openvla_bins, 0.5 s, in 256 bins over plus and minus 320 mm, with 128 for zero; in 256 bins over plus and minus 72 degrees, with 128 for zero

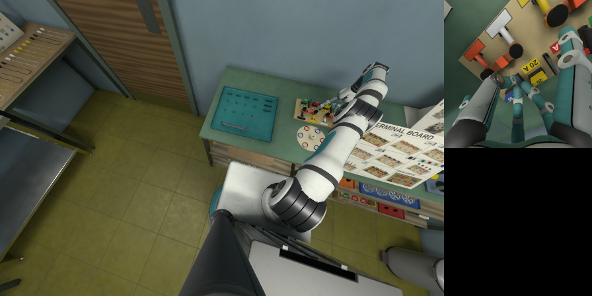R 696 -243 910, -4 42 91, 34 -85 41, 8, tips 0 -11 146, 97 -31 141, 8 10 147, -7 10 147, -97 -31 140. Base. Camera 818, 0 -36 -93

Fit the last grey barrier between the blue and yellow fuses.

128 128 128 128 128 128 19 128 126 128 128 128 128 130 129 129 125 130 129 128 128 128 128 128 128
